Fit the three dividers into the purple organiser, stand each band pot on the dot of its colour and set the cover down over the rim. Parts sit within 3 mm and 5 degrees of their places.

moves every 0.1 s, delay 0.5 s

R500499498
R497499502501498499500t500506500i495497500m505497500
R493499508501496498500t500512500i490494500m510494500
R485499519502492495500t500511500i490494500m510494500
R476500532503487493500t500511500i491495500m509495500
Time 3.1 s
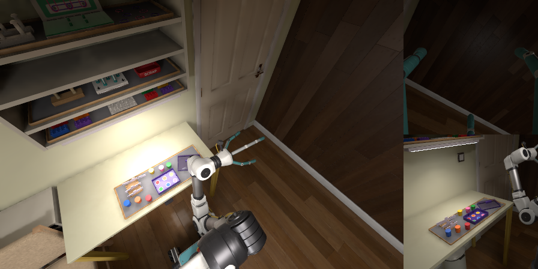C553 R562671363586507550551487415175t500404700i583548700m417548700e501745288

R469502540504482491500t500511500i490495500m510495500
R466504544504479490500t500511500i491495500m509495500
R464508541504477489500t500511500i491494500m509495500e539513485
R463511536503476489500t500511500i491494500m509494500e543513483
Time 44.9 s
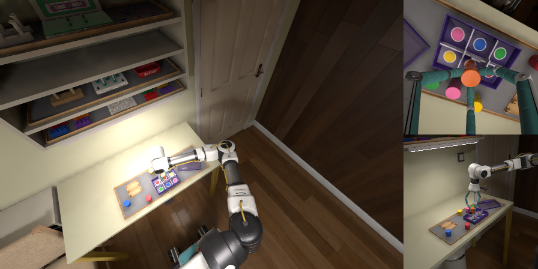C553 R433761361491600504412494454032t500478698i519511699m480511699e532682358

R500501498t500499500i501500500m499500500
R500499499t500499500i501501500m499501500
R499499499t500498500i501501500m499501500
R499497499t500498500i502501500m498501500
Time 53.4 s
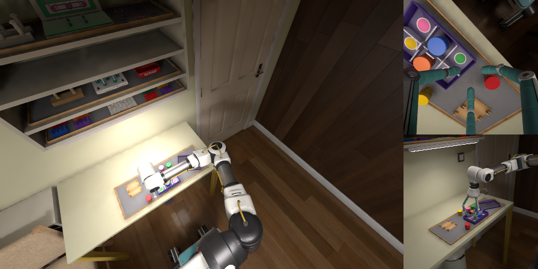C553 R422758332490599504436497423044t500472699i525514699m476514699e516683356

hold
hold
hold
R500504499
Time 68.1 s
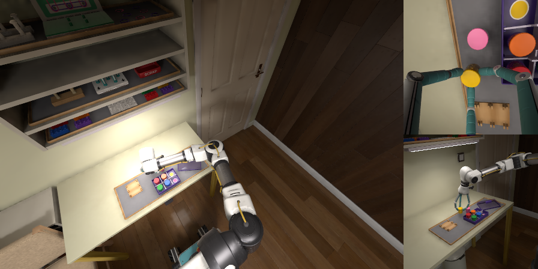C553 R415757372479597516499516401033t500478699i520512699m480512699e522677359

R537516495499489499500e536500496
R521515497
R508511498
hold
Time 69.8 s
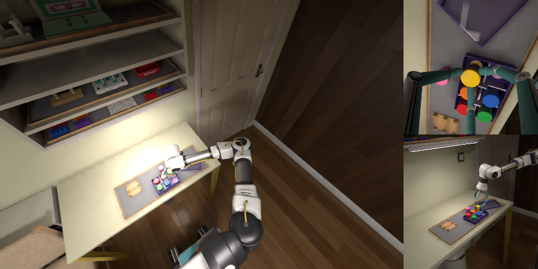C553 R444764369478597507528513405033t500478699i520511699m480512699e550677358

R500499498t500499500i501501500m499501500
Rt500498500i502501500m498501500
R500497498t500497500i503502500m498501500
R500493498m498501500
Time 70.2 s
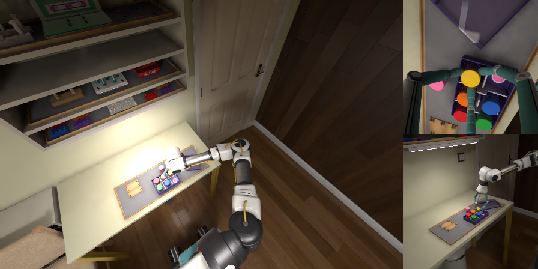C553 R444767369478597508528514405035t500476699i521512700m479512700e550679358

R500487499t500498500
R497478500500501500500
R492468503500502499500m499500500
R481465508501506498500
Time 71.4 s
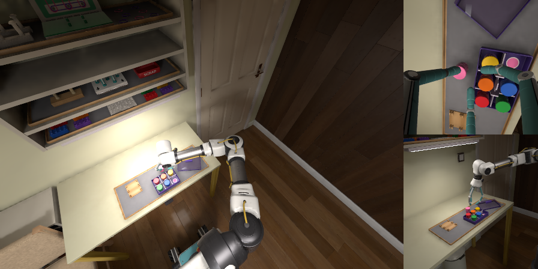C553 R431755375485598512514514402043t500472700i524514699m476514699e535674360

R500500499
hold
hold
R500504499
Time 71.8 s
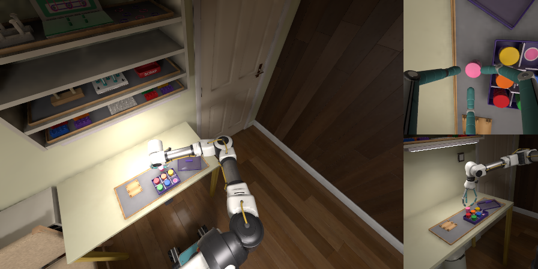C553 R427758377487598513510515402043t500472700i524514699m476514699e527674360

R500510498
R500518498
R500523498t500503500i497499500m502499500
R500523499t500505500i496498500m504498500
R499518499t500505500i496498500m504498500
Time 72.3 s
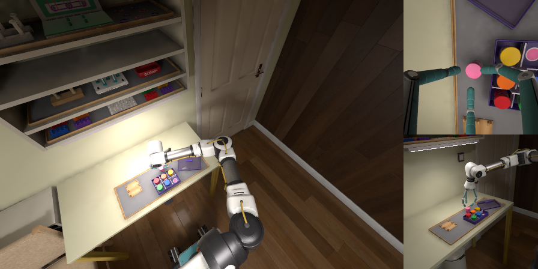C553 R427758377487598514509515402043t500472700i524514699m476514699e527675360

Rt500505500i496498500m504498500
Rt500503499i497498499m503498499
R500502498t500508497i490495497m509495497
R500501498t500513496i484491495m515491495
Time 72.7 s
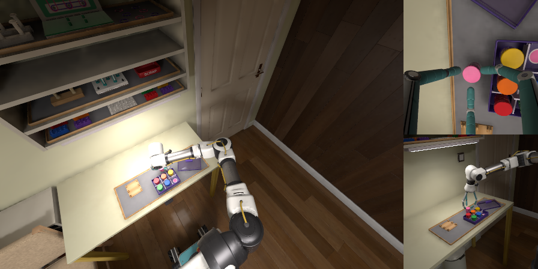C553 R427765377487598514509515402038t500475699i522513699m478513699e527678359

R500499498t500514496i483490495m516491495
R500497498
R500491498
R501483498500499500500i484490494
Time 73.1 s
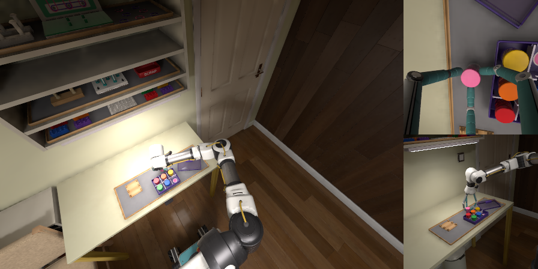C553 R427767378487598514509515402033t500477699i520512699m480511699e526680359

R506470494500498500500t500509498i489493496m510494497
R513462489499496500500
R526463480499493500500i489492496e531480505
R537470471499489499500e540481504
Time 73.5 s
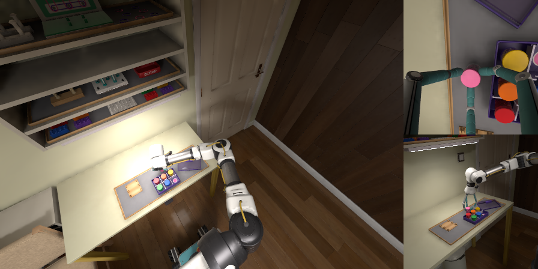C553 R427766377487598514509515402032t500478699i520512699m481511699e526679359

R546483464499487499500
R549493461499486499500
R546505463499487499500t500510497i487491495m512492496
R539513468499488499500t500509498i488492496m510493497
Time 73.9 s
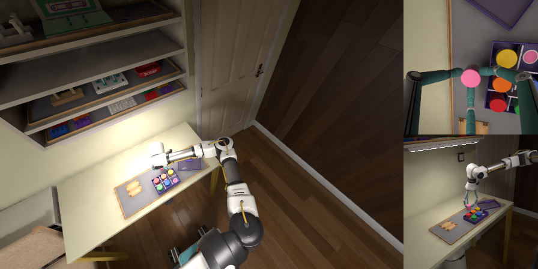C553 R430757375486598513513515402033t500478699i520512699m481511699e532674360

R526516477499492499500
R514516486499495499500
R505511493499498499500i489493497
hold
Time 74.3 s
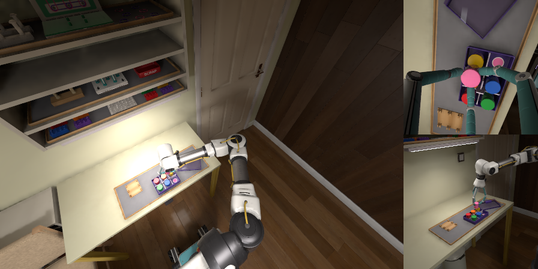C553 R445753363485598510528514405032t500478699i520511699m481511699e547672360

hold
hold
R500499499
hold
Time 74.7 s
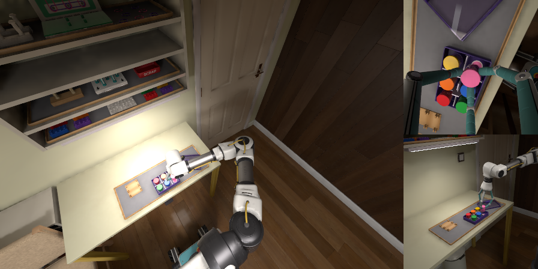C553 R452759357485599508535513407033t500477699i520511699m480511699e553674358

Ri489492496m511494497
R500500499
R500504499
R500509498
R500515498
R499517498
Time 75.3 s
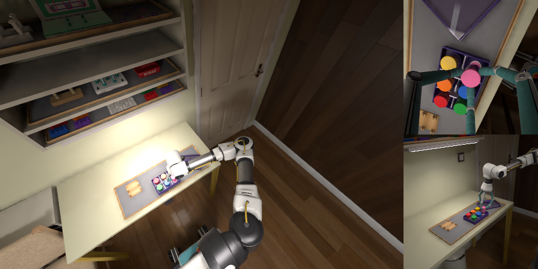C553 R452759357485599508535513407033t500477699i520511699m481511699e553674358

R499516498
R499511498t500507498i491494497m508495497
Rt500502499i497498499m503498499
Rt500499500i501500500m499500500
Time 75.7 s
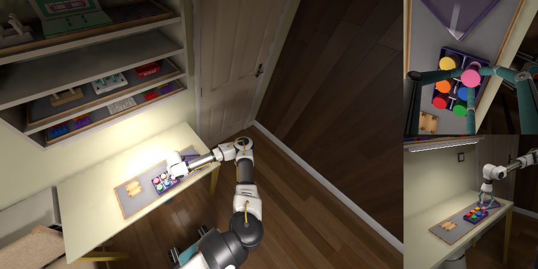C553 R452762357485599508535513407033t500477699i520511699m481511699e553675358

R501499499t500499500i501501500m499501500
Rt500498500i502501500m499501500
R501497499t500498500i502501500m498501500
R500495499t500498500i502501500m498501500
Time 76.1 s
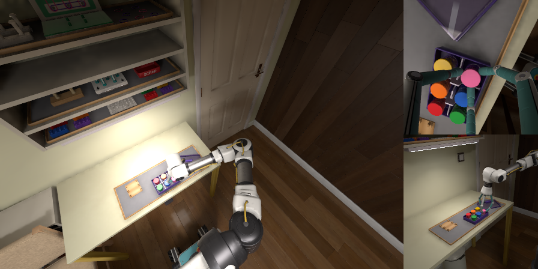C553 R452766357485599508535513407034t500477699i521512699m480512699e552678358

R500489499m498501500
R501483500t500502500i498499500m502499500
R508477510499503502500t500504500i496498500m504498500
R517474522497506504500i496498500m504498500
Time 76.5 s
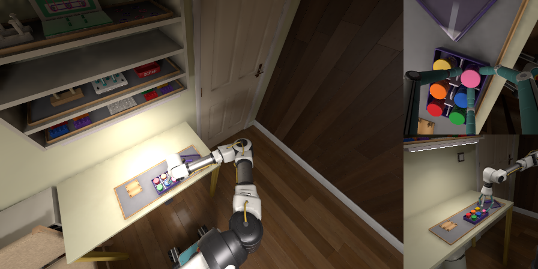C553 R452766357485599508535513407039t500474699i523513699m478513699e553678358

R528479537495509506500i497498499m503498499e542483492
R535486546494511508500t500506499i492495498m508495498
R539493552493512509500t500500501i499499500m501499500
R540496554492512509500t500505499i494497499m506496499
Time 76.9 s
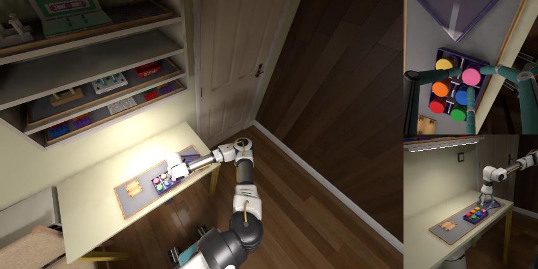C553 R453762358485599508534513407036t500476699i521512699m479512699e554676358

R538498551492512508500t500498500i504502501m496502501
R534499545493511507500t500498500m496502501
R526499534495508506500t500497501
R518498523497505504500
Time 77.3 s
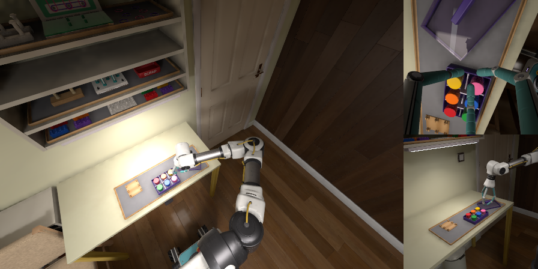C553 R464757373476597503521508403025t500479699i516509698m485509698e568671355

R509498512498503502500
hold
hold
hold
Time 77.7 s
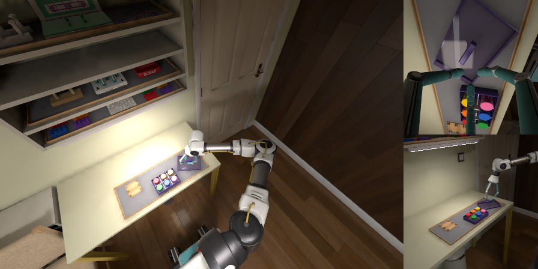C553 R474757387469595498509501400030t500478699i519510699m482510699e578670350

R500504499
R500510499
R500518498
R500521498t500502500i498499500m502499500
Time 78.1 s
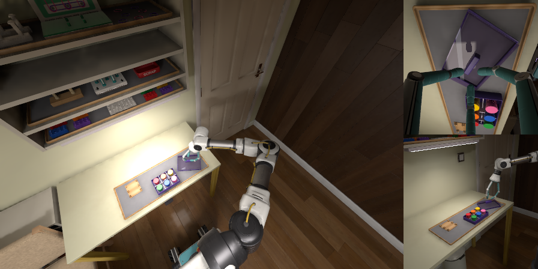C553 R475757390467595497507500400030t500478699i519510699m481510699e579670350

R500520498t500505500i496498500m504498500e496506501
R500515499t500507500i494497500m506497500e497503501
R500510499i496498500m504498500
R499505499501500500500t500499500i496498500m504498500
Rt500505498i494496498m506496498
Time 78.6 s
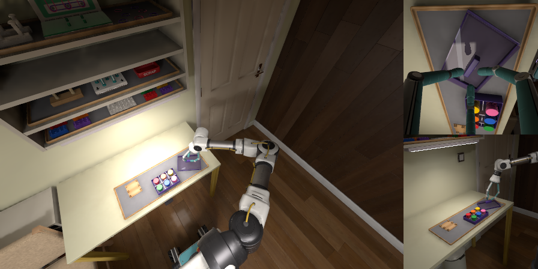C553 R475762390468595497507500400029t500479699i518510699m482510699e578672350

Rt500520493i479487491m522486490
R500500498t500532486i467479481m535479480
Rt500535484i465477479m537476478
R500497498i469476481m530476481
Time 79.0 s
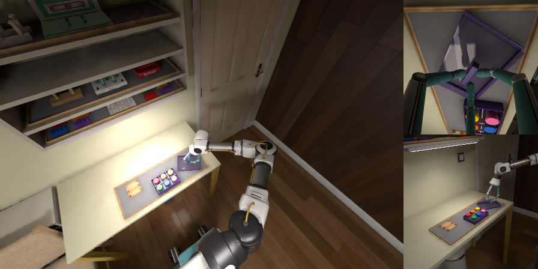C553 R475766390467595497507500400019t500484700i513508699m487508699e578672350

R500494498i470475481m528474481
R499487498t500532486i471474481
R498478498m527473481
R493465493500498500500
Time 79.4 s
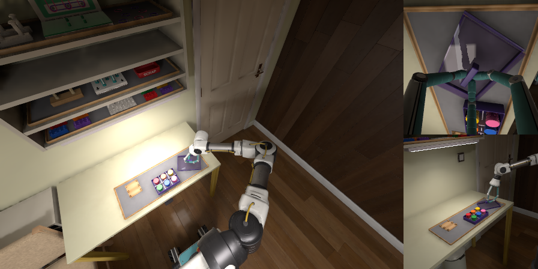C553 R475766390468595498507500400008t500487698i506507697m495507697e578673350

R486456487499495500500
R472460475499489499500i473474482m526473482
R460472464498484499500e473494513
R450486455498480499500i473473482m525472482e465500515
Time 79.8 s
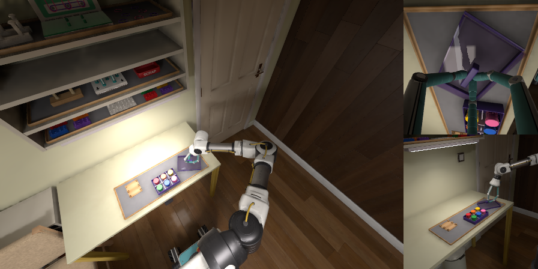C553 R476765390468595498507500400007t500487698i505507697m496507697e578672350

R446493452498479500500e458501516
R444497450498478501500i474473482m524472482
R445498450498479501500
R448501453497480502500t500533485i475473482m523472483
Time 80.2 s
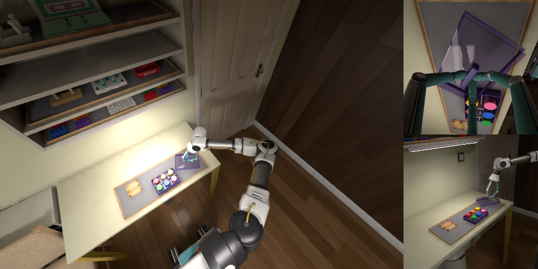C553 R470753385468595495514499401007t500487698i505507697m496507697e574669352

R454505458497482502500
R467509470498487502500
R481512482t500534485i476473483m522472483
R492509491500497501500
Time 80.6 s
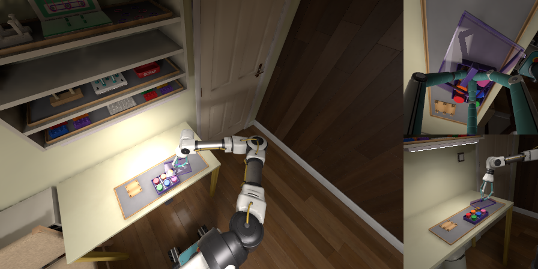C553 R451751367471594484540497409007t500486698i505506697m496506697e560670357

Rm521471483
hold
hold
Rt500535484i478473484m520471484
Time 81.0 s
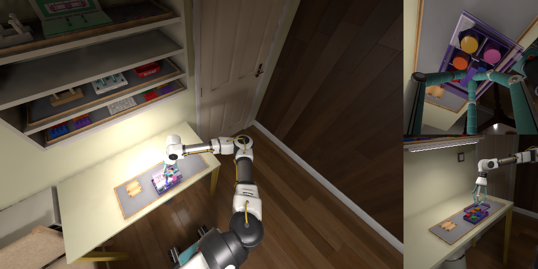C553 R440753356473594477554495416007t500486698i506505697m496505697e549673359

hold
R500500499
R500502499499499500500i479473484m519471484
R500505499
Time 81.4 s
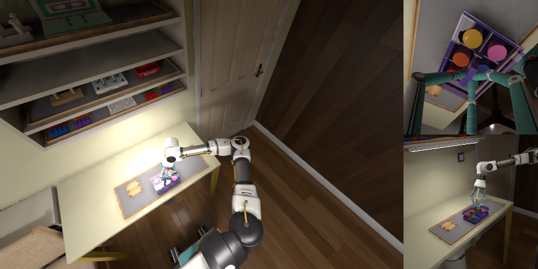C553 R438755355473593477556496417007t500485698i505505697m495505697e548674359

R500505499t500536484i480473485m518471485e499500500
R499505498
R499504498
R499503497i481473485m517470485
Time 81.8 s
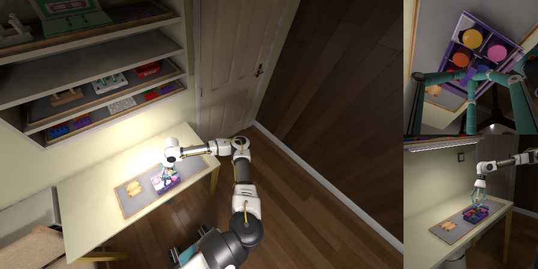C553 R438756355473593476556495417007t500485698i505505697m495504697e548675359

R500502497501500500500
R500501496502500500500
R500501494503500500500i482472485m516471486
R499501494504500500500
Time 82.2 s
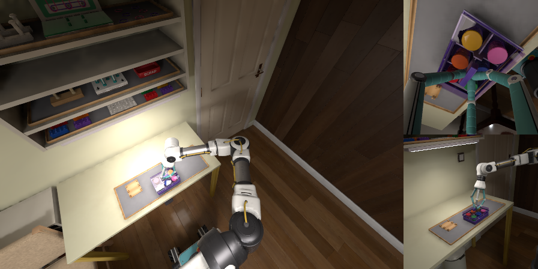C553 R438758355473593475556495418007t500484698i506504697m495504697e547675359

R499501495505500500500
R500502497505500500500
R500503497
hold
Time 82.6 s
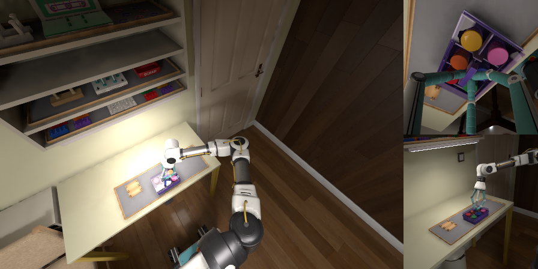C553 R438759354473593477556496418007t500484698i506504697m495504697e547675359

R500501499
hold
hold
Rt500519493i489488494m510488494
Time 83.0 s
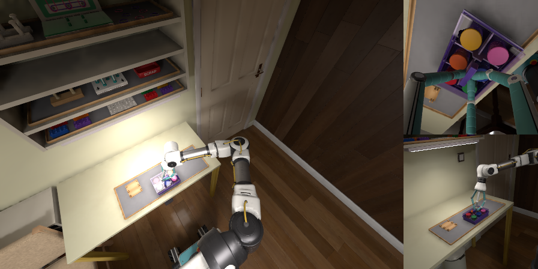C553 R438761354473595482556500417007t500484698i506504697m495504697e548676359

R500499499t500499500i500500501m501500500
Ri501500500m499500500
R500498499t500499500i501500500m499500500
R499497499t500499500i502500499m499500500
R499495499t500498500m498500500
R499491499t500493501i510505501m490505501
R500484498t500496500i510504501m489505501
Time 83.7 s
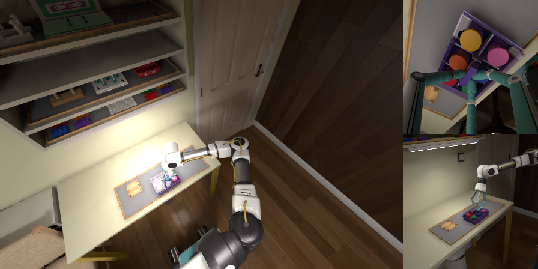C553 R438761354473595482556500417011t500482698i507506697m493506697e548676359

R501474497501500500500t500492500i512506501m487506501
R503464494503501500500t500489500i512506501m488506501
R507455490508501501500t500484501i514508501m487507501
R511450486513502501500t500484501i515508501m486508501e519476500
R513453483515502501500t500489500i511507500m489507500e518475500
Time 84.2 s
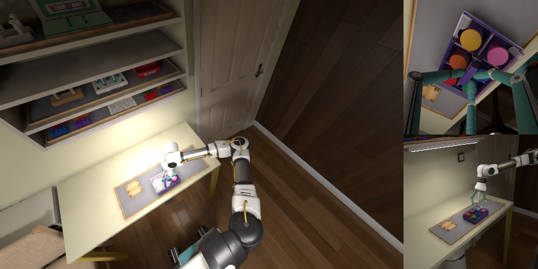C553 R438759354473595482556501417025t500477699i514509698m486509698e548675359

R512459484515502501500t500496500i506504500m493504500e514481499
R509470487511502501500e511487499
R506479492508501501500t500501500
R503488495
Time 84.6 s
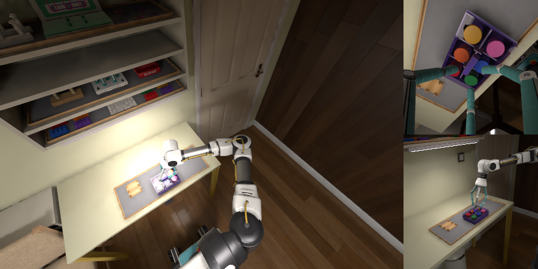C553 R439748353472595487556505417060t500461700i530517699m470517699e552669359

R501494497502500500500
hold
hold
hold
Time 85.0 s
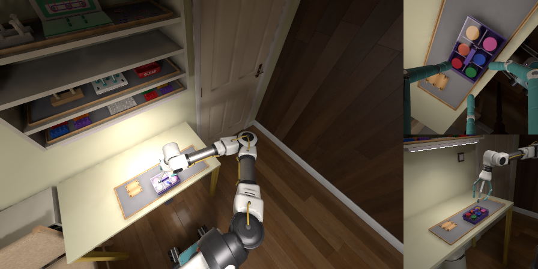C553 R443735350471595504553520418078t500454700i539523699m461523700e555664360

hold
hold
hold
hold
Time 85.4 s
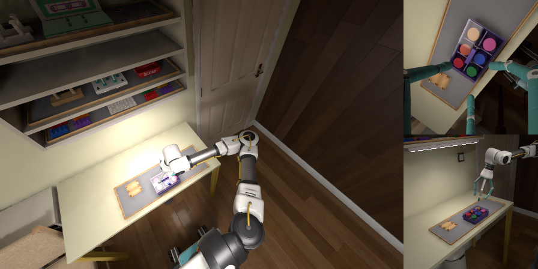C553 R443733349470595505553521418077t500454700i539523699m461523700e555663359

hold
hold
hold
hold
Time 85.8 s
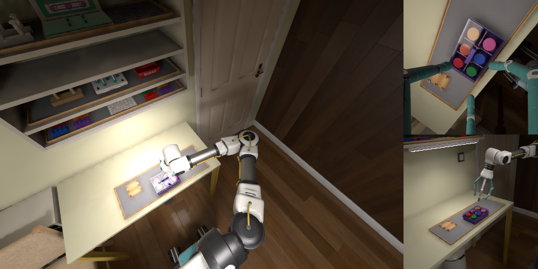C553 R443733349471595505553521418077t500454700i539523699m461523700e555663359

hold
hold
hold
hold
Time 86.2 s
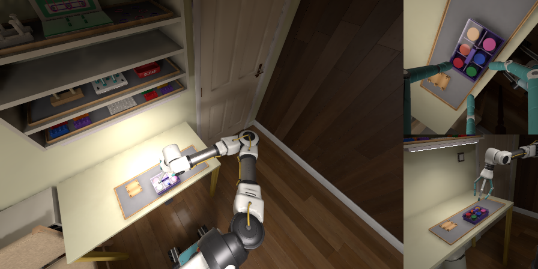C553 R443733349471595505553521418077t500454700i539523699m461523700e555663359

done
